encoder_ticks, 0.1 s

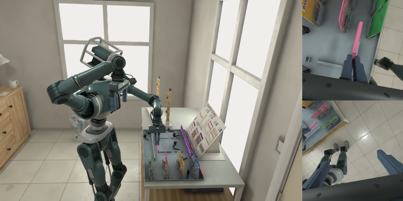R joints 166 57 -128 97 -50 115 -145, 333 -338 509, 1 0 -100, 0 -100 0, 110. L joints 60 21 -72 101 -119 79 5, 446 -20 111, 14 -33 -93, -92 -39 -1, 5. Torso joints 490. Base. Camera 779 -1202 933, -29 88 -38, 95 32 3
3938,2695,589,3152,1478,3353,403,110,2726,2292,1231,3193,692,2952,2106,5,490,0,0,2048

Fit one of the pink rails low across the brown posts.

3938,2695,589,3152,1478,3353,402,110,2723,2391,1259,3293,729,2976,2114,0,490,0,0,2048
